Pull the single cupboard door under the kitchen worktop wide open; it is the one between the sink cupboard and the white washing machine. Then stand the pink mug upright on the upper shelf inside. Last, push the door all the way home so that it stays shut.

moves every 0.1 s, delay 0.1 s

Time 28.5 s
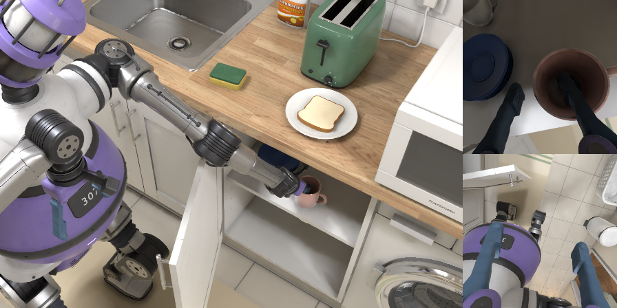C549 R434712395500600500445500416100e381677338 L558851522534575557581507442050e495745472

R505513508500498500480 L496489495
R511527517500495500466 L492477489
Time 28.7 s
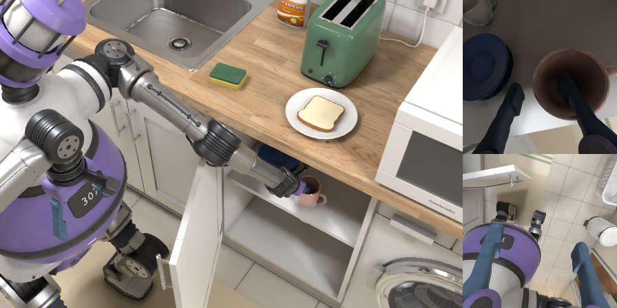C549 R435714396500600500446500416100e383678338 L558849521534575557581507442050e494743470

R515536523500493500500 L491472485e490475476
R516539526500492500460e529508509 L490472484e489475477
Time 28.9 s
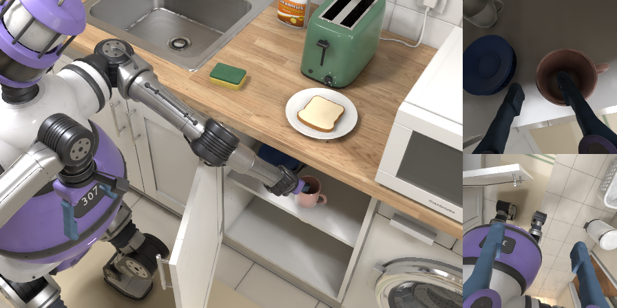C549 R438722401500600500451500413076e389680340 L556842518534575556581507442050e492738465

R516541527500491499475e530509511 L494471477501497499500e489475480
R516542527500491498477e531511512 L499470469502494497500
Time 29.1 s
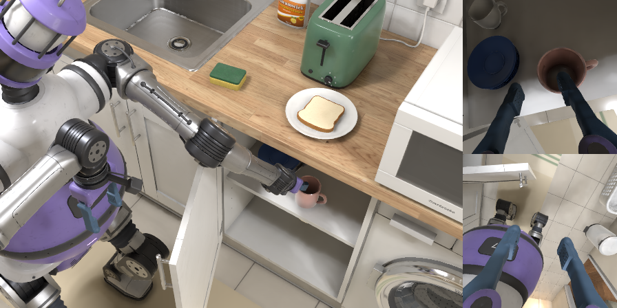C549 R441731408500600499457499410051e395682342 L554836513534575557582506443050e490732460

R516542527499491497500 L506471463502491497500
R517542527499491496479 L512472460501490497490
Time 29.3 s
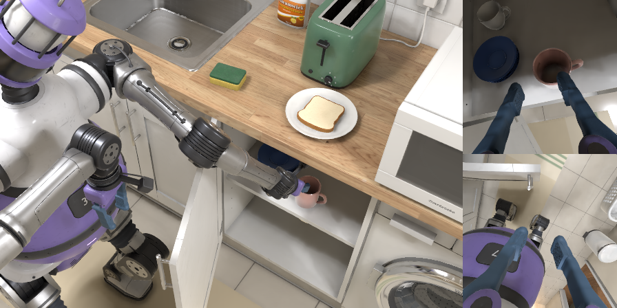C549 R445741414502600499463499407034e403684346 L555829505532573560586505449050e487728457

R517542527499490496500 L515472460501489498500
R516542527499490496480 L516471460500489498481e500498499
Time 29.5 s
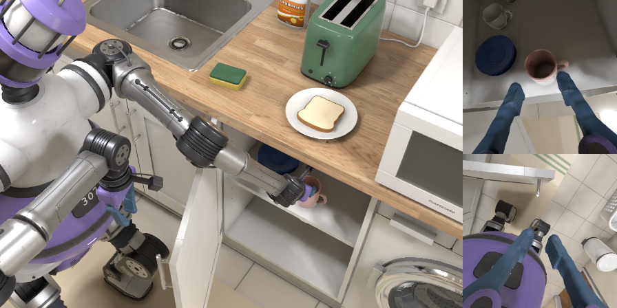C549 R448750420504600498470499405016e410688350 L559823496528572563590503456050e487726456

R517542527500490495500 L516470461499491499500e499501499
R517542527500490494500 L514470461498492499490e501503500
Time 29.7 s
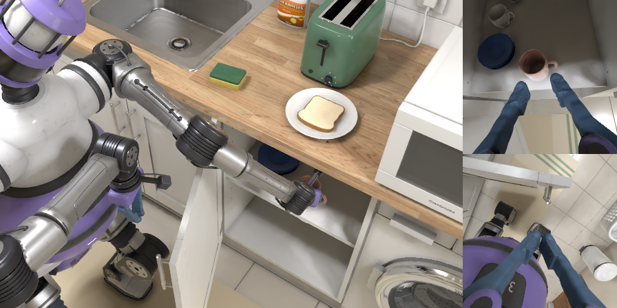C549 R452760426507600498478500403000e417692354 L563816487525572565593502463031e487726456

R517542526499489493500 L512470461496493500500e501500502
R517542526499489493500 L510469461495494500492e503499503
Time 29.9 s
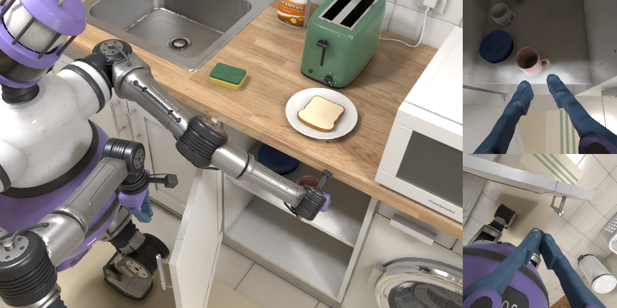C549 R456769432512599498486499401000e422697360 L566809478521574564595501468023e487726456

R518542527500489492500 L508467462494495501500e504497504
R520541526500489491500e520520524 L505466463493497502494e505493503
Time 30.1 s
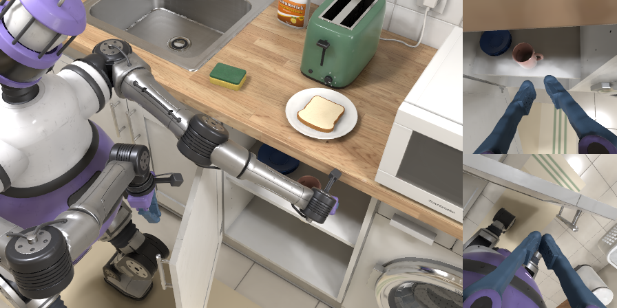C549 R459779438518598499494500400000e427702365 L567802469518577561596500472015e488725457

R522537522500490491500 L502464463491499503500e505486503
R525532518500491491500 L499463464490500503492e502484502
